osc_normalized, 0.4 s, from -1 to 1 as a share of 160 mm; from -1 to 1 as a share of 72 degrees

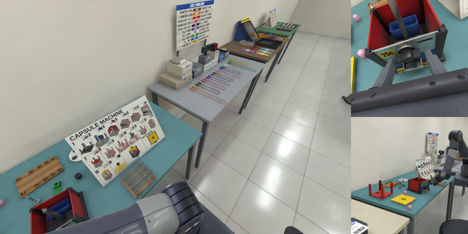R 370 337 847, 81 -17 -56, -21 -98 -1, 61. Base. Camera -6 94 1560, 47 -54 -70, -75 -66 0

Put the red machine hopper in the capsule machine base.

[-0.062, 0.018, 0.049, 0.000, 0.005, 0.000, -0.11, 0.000, 0.000, 0.000]
